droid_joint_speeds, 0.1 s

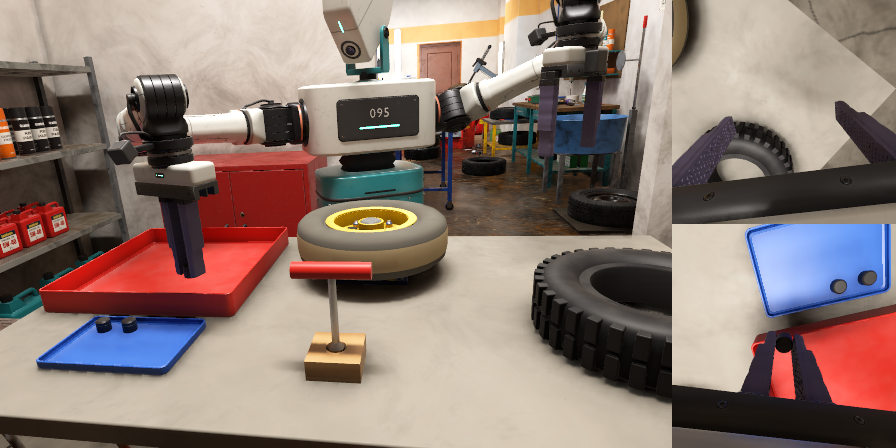R joints 95 67 -82 87 92 -102 -115, 471 -435 946, -1 1 -100, -70 -72 0, 20. L joints 121 44 -97 87 -68 105 -114, 470 250 1078, 0 0 -100, -34 94 0, 128. Torso joints 303. Base. Camera 1153 -347 1197, -93 21 -29, 24 97 -6

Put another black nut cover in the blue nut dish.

[-0.28, -0.12, -0.07, -0.79, -0.18, 0.27, -0.82, 0.89, -0.01, 0.00, 0.00, -0.01, 0.00, 0.00, -0.01, 0.00, 0.000, 0.000, 0.000, 0.00]
